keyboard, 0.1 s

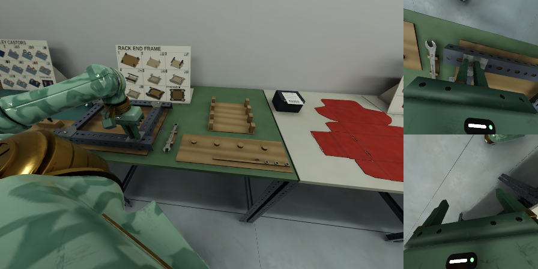R 487 241 -225, 1 100 0, -74 1 67, 110. L -256 369 353, 0 100 0, -99 0 11, 14. Base. Head 42 46. Camera 449, 0 72 70, 100 0 0

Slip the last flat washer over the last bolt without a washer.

L> f3 x3
